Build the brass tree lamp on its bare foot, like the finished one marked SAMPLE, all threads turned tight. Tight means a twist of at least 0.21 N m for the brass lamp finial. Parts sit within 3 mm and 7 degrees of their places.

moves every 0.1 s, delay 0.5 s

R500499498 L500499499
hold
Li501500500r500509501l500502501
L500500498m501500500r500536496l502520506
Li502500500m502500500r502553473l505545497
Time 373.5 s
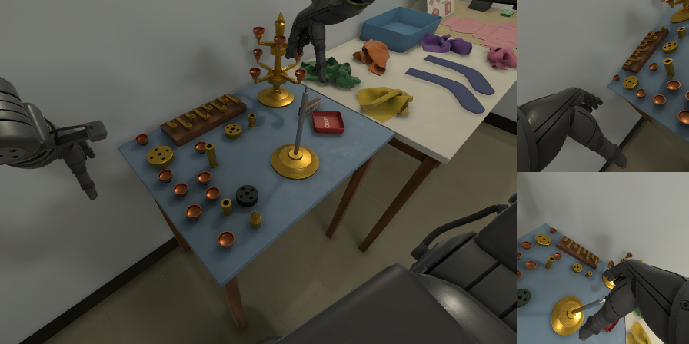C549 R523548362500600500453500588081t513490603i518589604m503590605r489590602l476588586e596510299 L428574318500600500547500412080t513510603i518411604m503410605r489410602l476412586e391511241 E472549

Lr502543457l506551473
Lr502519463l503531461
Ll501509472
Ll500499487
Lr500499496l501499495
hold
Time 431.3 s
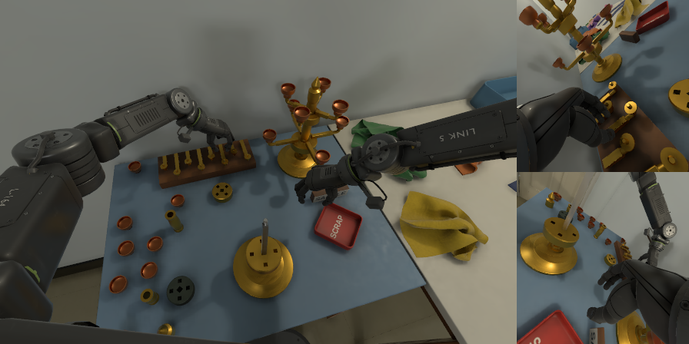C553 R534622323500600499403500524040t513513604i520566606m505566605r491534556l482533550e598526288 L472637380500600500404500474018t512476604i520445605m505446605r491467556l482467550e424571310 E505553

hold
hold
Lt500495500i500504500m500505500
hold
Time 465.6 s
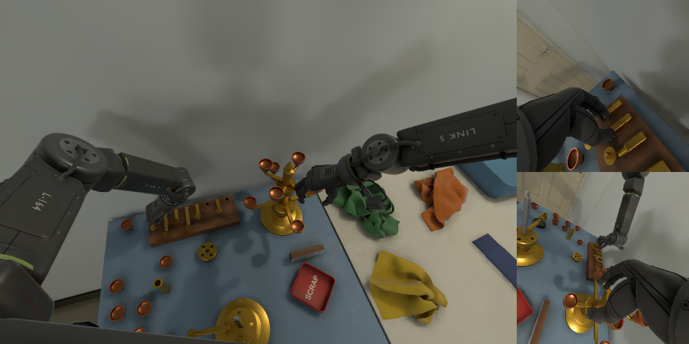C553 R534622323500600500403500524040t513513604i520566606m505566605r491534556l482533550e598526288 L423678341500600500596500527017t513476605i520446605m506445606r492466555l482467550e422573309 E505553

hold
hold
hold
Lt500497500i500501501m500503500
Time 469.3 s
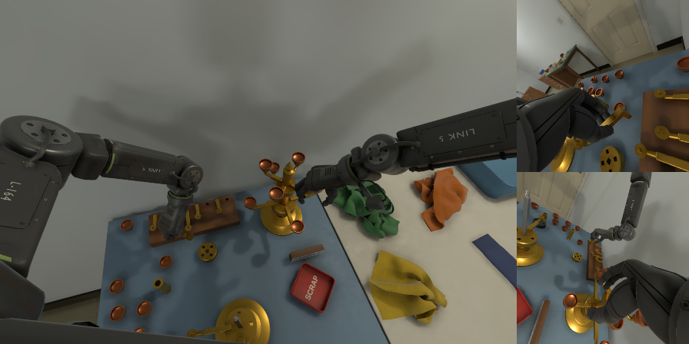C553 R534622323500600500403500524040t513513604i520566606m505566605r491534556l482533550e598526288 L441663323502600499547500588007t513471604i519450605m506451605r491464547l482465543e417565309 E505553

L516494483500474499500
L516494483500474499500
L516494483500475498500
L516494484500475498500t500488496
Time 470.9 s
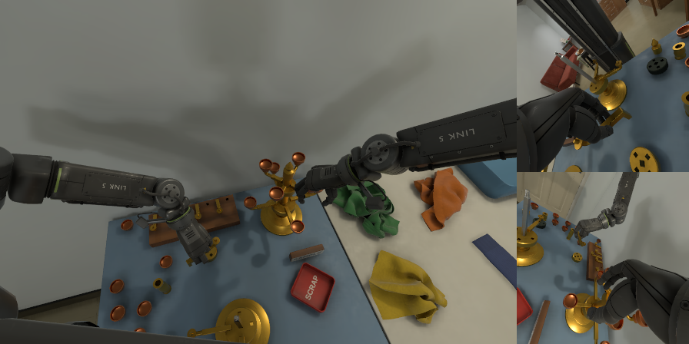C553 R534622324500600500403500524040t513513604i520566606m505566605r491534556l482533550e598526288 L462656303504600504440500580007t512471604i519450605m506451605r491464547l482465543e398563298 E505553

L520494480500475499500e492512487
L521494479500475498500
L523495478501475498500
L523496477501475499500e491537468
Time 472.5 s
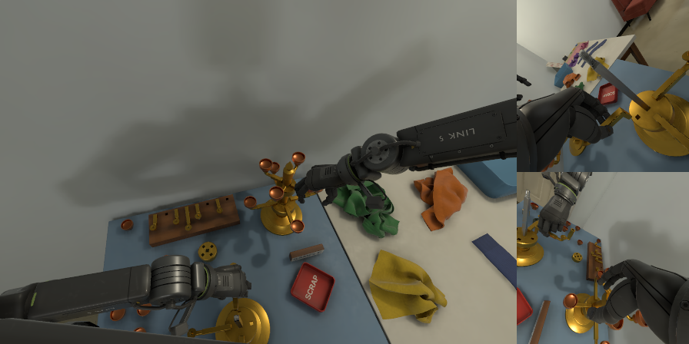C553 R534622324500600500403500524040t513513604i520566606m505566605r491534556l482533550e598526289 L486654280500600510401501489007t512471604i519450605m506451605r491464547l482465543e392598257 E505553

hold
hold
hold
hold
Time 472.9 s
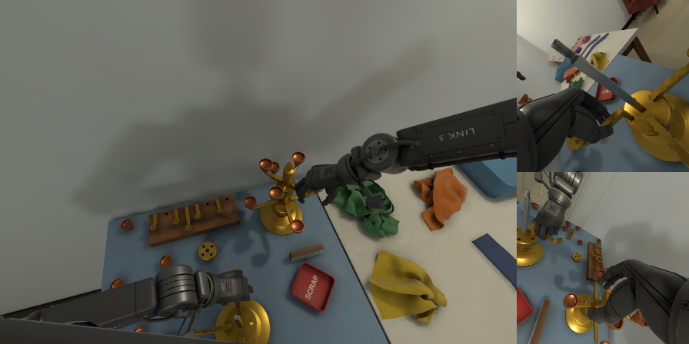C553 R534622324500600500403500524040t513513604i520566606m505566605r491534556l482533550e598526289 L487658279499600510401500485007t512471604i519450605m506451605r491464547l482465543e395603249 E505553

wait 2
L500500500499501499500
L500501501498501498500e500500500
L500502501498501498500e501501497
L500503500e502503493
L500504499e503504492
L500504499e504504491
L501505498e504505491
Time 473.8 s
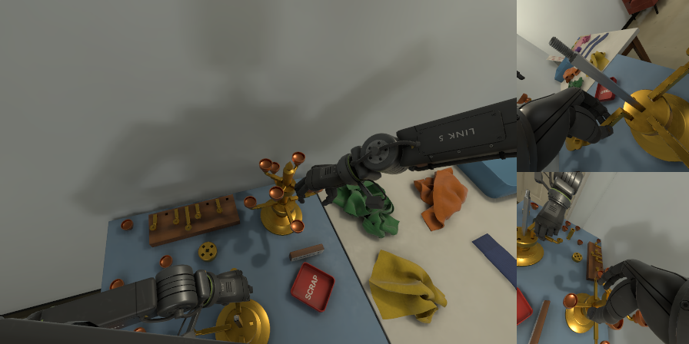C553 R534622324500600500403500524040t513513604i520566606m505566605r491534556l482533550e598526289 L487659279499600509401500485007t512471604i519450605m506451605r491464547l482465543e395603249 E505553

L500504499e504504492
L500503499
hold
hold
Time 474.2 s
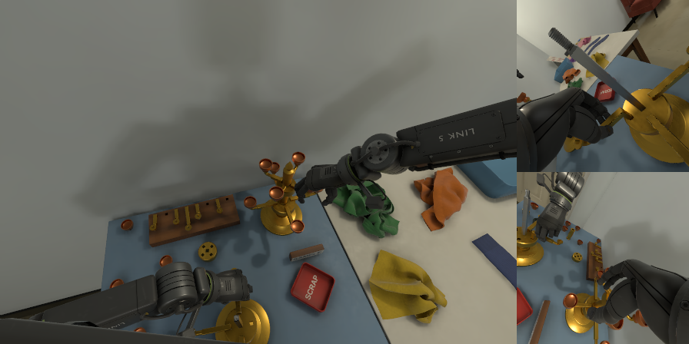C553 R534622324500600500403500524040t513513604i520566606m505566605r491534556l482533550e598526289 L487660279500600507401501486007t512471604i519450605m506451605r491464547l482465543e395603247 E505553

hold
hold
hold
hold
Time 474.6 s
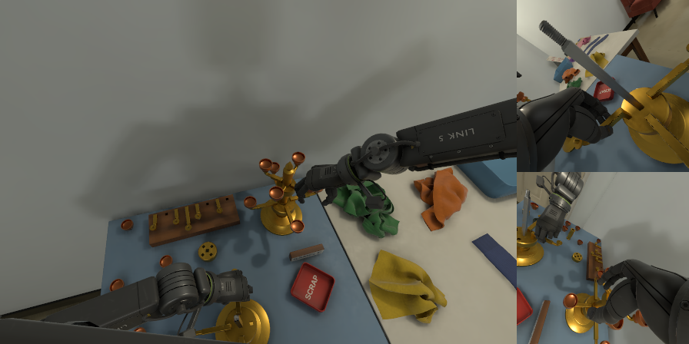C553 R534622324500600500403500524040t513513604i520566606m505566605r491534556l482533550e598526289 L487661279501600507401502486007t512471604i519451605m506451606r491464547l482465543e397605245 E505553

hold
L500503498
L501506498e504504495
L501509498500501500500e506505492
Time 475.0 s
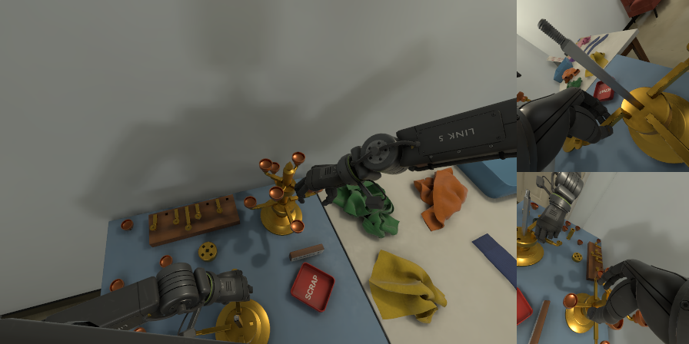C553 R534622324500600500403500524040t513513604i520566606m505566605r491534556l482533550e598526289 L487661279500600507401502486007t512471604i519451605m506451606r491464547l482465543e397605244 E505553

L501509499e506506491
L500509499501501500500e506505491
L500508499e505505492
Le504503494
L500503499
hold
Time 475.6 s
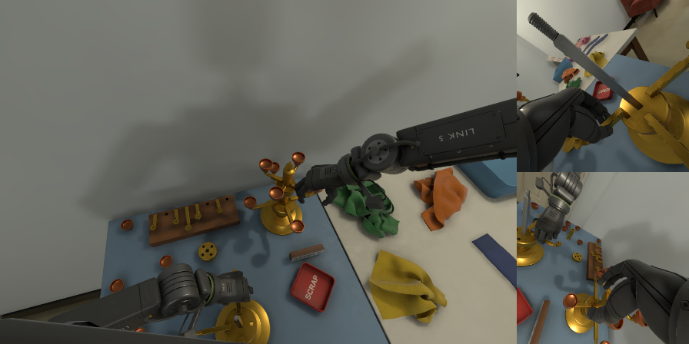C553 R534622324500600500403500524040t513513604i520566606m505566605r491534556l482533550e598526289 L487663279501600507401502486007t512471604i519451605m506451606r491464547l482465543e398606243 E505553

hold
Lt502488496i500505499m499507497
hold
hold
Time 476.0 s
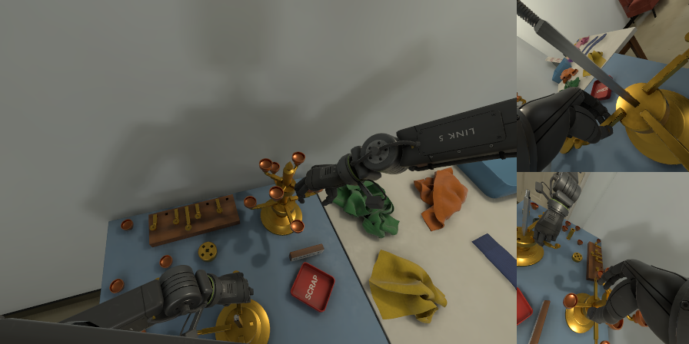C553 R534622324500600500403500524040t513513604i520566606m505566605r491534556l482533550e598526289 L487666279501600508401502487007t512471604i519451605m506450606r491464547l482465543e399607240 E505553

R499492498 Lt501494498i499503499m500504498
R499486497501499500500 Lt499500500i499500500m501500500e503502495
R499486496 Lt500501500i500499500m500499500
Lt500501500i500498500m500498500e505504491
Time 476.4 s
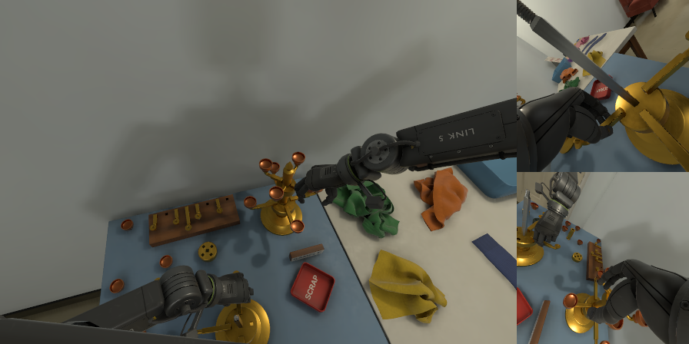C553 R534622324500600500403500524040t513513604i520566606m505566605r491534556l482533550e598526289 L487666279501600508401502487007t512471604i520451605m505451606r491464547l482465543e400607240 E505553

Lt500501500i500497500m500498500
L500498499t500502500i500497500m500497500e505504490
R500499500 L500494500t500503500i500497500m500497500e505503490
L500489499m500497500r500500501l500500501e504502490
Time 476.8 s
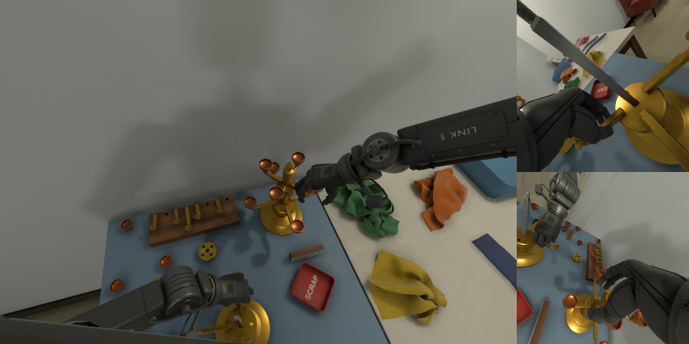C553 R534621324500600500403500524040t513513604i520566606m505566605r491534556l482533550e598525288 L487666279501600508401502487009t512472605i520450606m505450606r491464547l482465543e400607239 E505553

L499485499t501502500r500502505l500501503
L499482500r500501504
L496477506498498500500t501500500r500502503l501501504
L493473514497496500500m500501500r500500504l501501503
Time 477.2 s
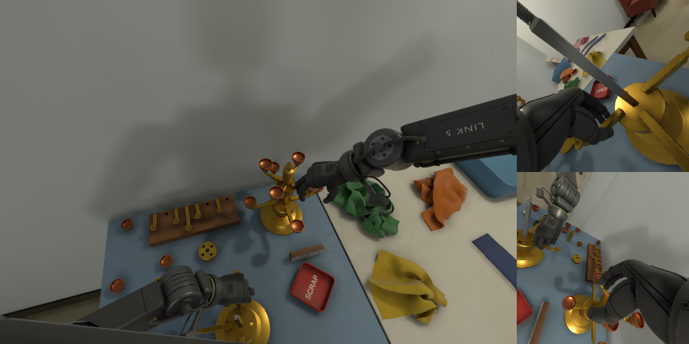C553 R533618323500600500403500524040t513513604i520566606m505566605r491534556l482533550e599523287 L487666279501600508401502487013t511474605i520447606m505448606r491464547l482465543e401608237 E505553

L488471526495493500500r500500504l501501503
L485471535494492500500
L484475536495492500500l500500501
L486481531496494500500r500500501e494496523
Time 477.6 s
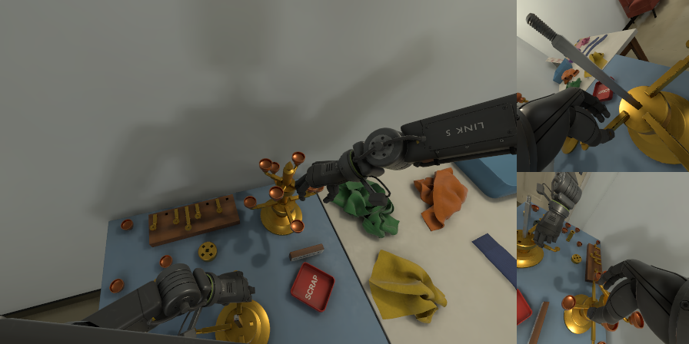C553 R533618323500600500403500524040t513513604i520566606m505566605r491534556l482533550e598523287 L487662279501600508401502487018t512476605i520445606m505445606r491466550l481466546e402608235 E505553

L490488520498496500500
hold
hold
hold
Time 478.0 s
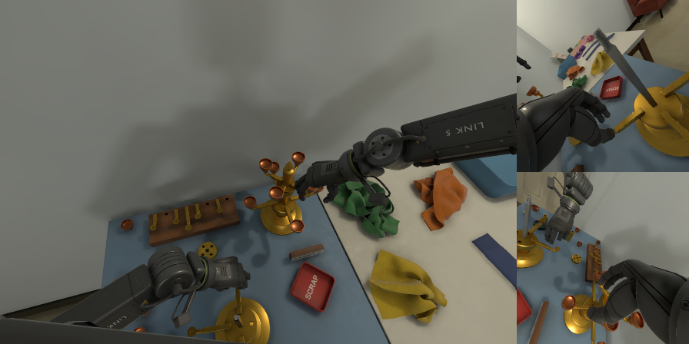C553 R533618323500600500403500524040t513513604i520566606m505566605r491534556l482533550e599523287 L484653286500600503402501481018t512476605i520445606m505446606r491466555l482467549e400608239 E505553

hold
hold
hold
hold
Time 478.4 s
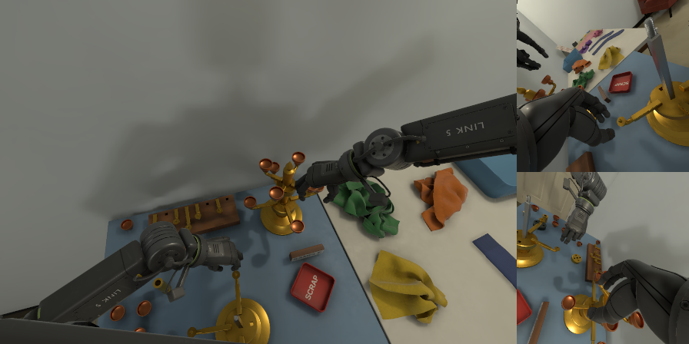C553 R533618323500600500403500524040t513513604i520566606m505566605r491534556l482533550e599523287 L480648293500600500403500475018t512476605i520445606m505446606r491466555l482467550e399607244 E505553

L501500499
hold
hold
L500500499
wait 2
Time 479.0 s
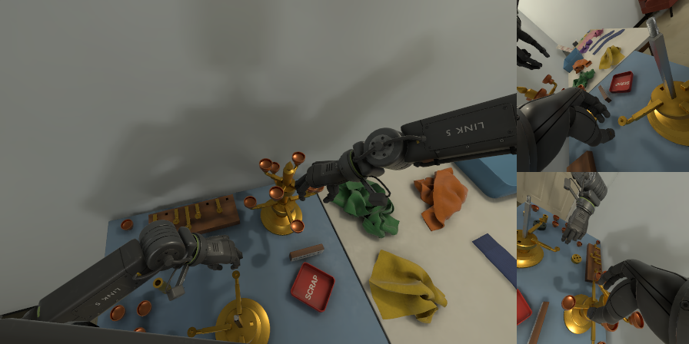C553 R533618323500600500403500524040t513513604i520566606m505566605r491534556l482533550e599523287 L480648294500600500403500475018t512476605i520445606m505446606r491466555l482467550e399607245 E505553

B500500503
B500500511
B500500524
B500500536
B500500547
B500500557
B500500566
B500500571
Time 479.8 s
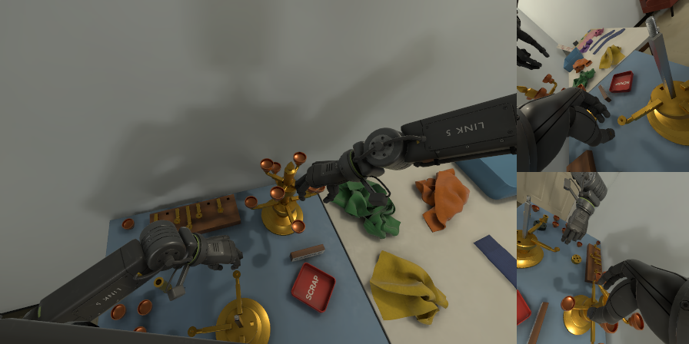C553 R533618323500600500403500524040t513513604i520566606m505566605r491534556l482533550e598523287 L480649294500600500403500475018t512476605i520445606m505446606r491466555l482467550e399607245 E505553

B500500575
B500500577
B499501578
B499501575
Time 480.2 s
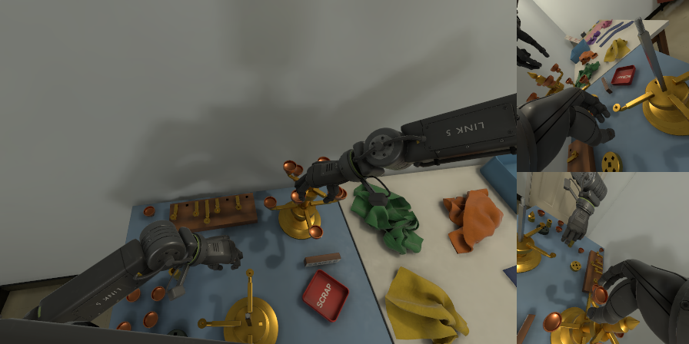C553 R533618323500600500403500524040t513513604i520566606m505566605r491534556l482533550e598523287 L480649294500600500403500475018t512476605i520445606m505446606r491466555l482467550e399607244 E505553

B500500570
B500500564
B500500556
B500500545
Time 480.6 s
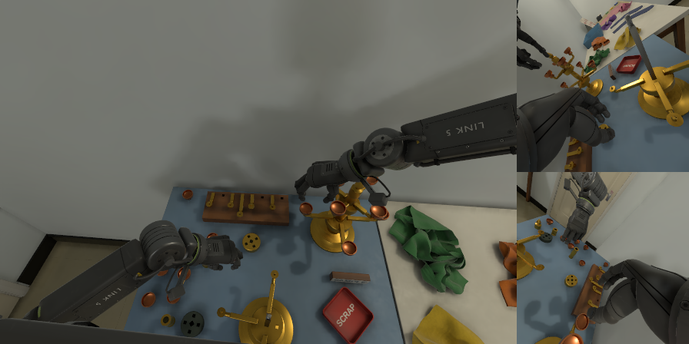C553 R533618323500600500403500524040t513513604i520566606m505566605r491534556l482533550e598523287 L480649294500600500403500475018t512476605i520445606m505446606r491466555l482467550e399607244 E505553

B500500534
B500500522
B500500510
hold
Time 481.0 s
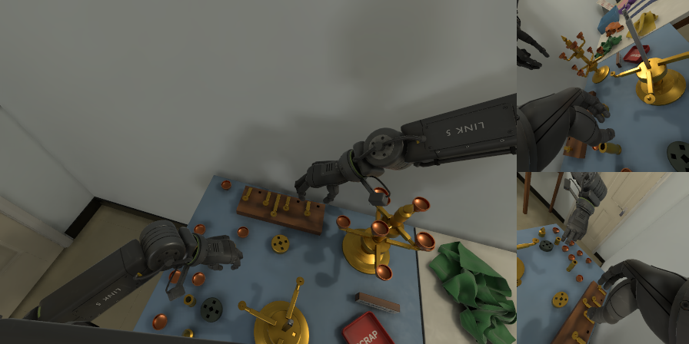C553 R534618323500600500403500524040t513513604i520566606m505566605r491534556l482533550e599523287 L480649294500600500403500475018t512476605i520445606m505446606r491466555l482467550e399607244 E505553

hold
hold
hold
hold
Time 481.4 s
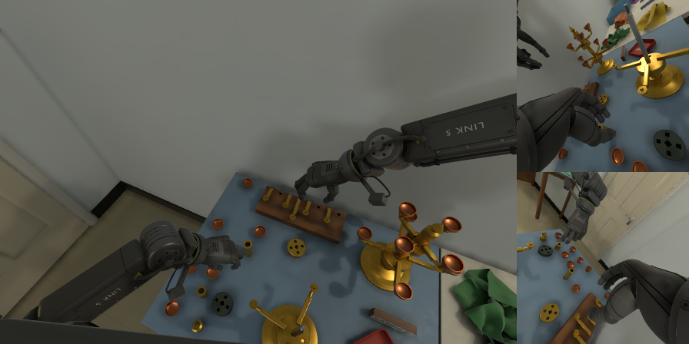C553 R533618323500600500403500524040t513513604i520566606m505566605r491534556l482533550e599523287 L480649294500600500403500475018t512476605i520445606m505446606r491466555l482467550e399607244 E505553

E496501
E486504
E478507
E480506
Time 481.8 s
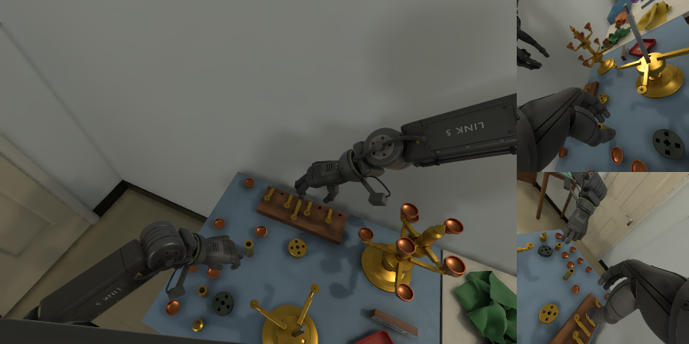C553 R533618323500600500403500524040t513513604i520566606m505566605r491534556l482533550e598523287 L480649294500600500403500475018t512476605i520445606m505446606r491466555l482467550e399607244 E505553

hold
hold
hold
hold
hold
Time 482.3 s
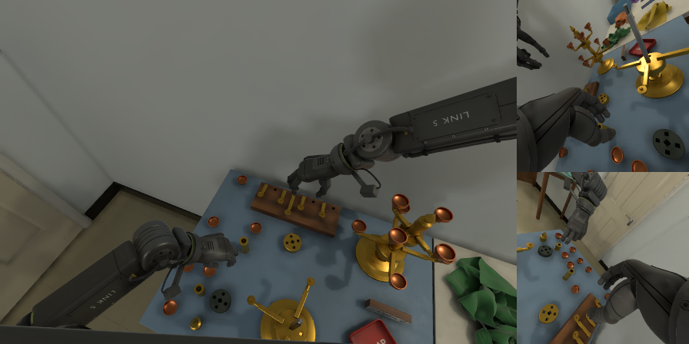C554 R528618325500600500402500518040t513513604i520566606m505566605r491534556l482533550e595523293 L477648293500600500405500470018t512476605i520445606m505446606r491466555l482467550e398606239 E502554

hold
R500510505501501500500t499502500i500497500m500498500
R500522512t499507500i500492500m500492500
R499537522502503500500t500511500i500494500m500489500
R499548528503504499500t500505500i500493500m500495500
R499557533505506499500t500504500i500495500m500496500
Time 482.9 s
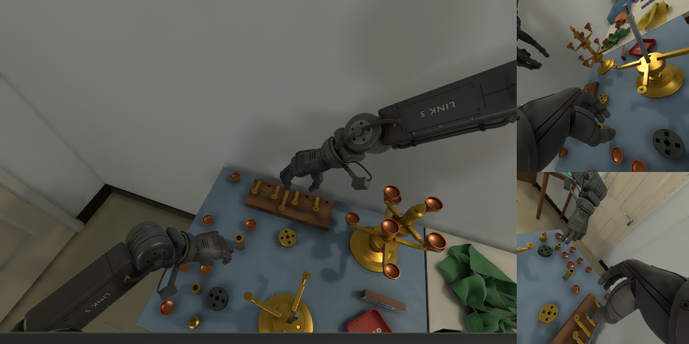C554 R525618326500600500401500515040t513513604i520566606m505566605r491534556l482533550e593523296 L475648292500600500406500467018t512476605i520445606m505446606r491466555l482467550e398606236 E500554

R499561534506507499500i500497499m500498499
R499563535506508499500t501509498i500495498m500494498r500500499l500500499
R499564534506508499500t500501500i500499500m500499500r501500500l501500500
R499565533506508498500t500505499i500497500m500498500r500500499l501500500
